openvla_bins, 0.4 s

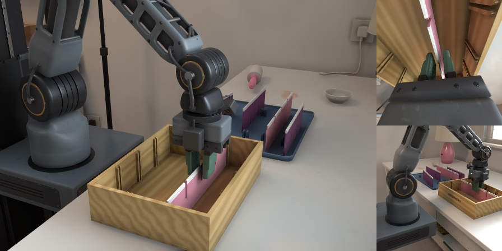R 25 79 765, 0 92 38, 91 16 -39, 20. Base. Camera 440, 0 -92 -39

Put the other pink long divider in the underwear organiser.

133 100 123 128 128 128 53 128 128 128
